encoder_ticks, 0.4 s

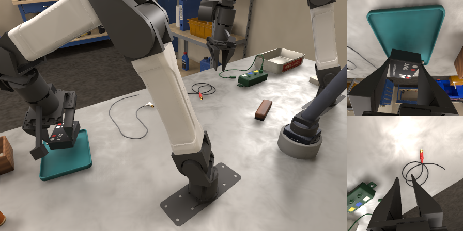R joints 32 20 83 70 84 61, 348 -58 113, 5 14 -99, 49 86 15, 26. L joints -38 18 95 56 66 -68, 378 512 69, 38 -21 -90, 52 85 2, 59. Camera -179 548 437, 67 -49 -56, -61 -79 -4
2407,2280,2994,2840,3009,2747,26,1612,2258,3126,2688,2802,1275,59

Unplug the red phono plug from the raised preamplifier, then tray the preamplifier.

2407,2280,2994,2840,3009,2747,26,1610,2264,3126,2679,2801,1279,49
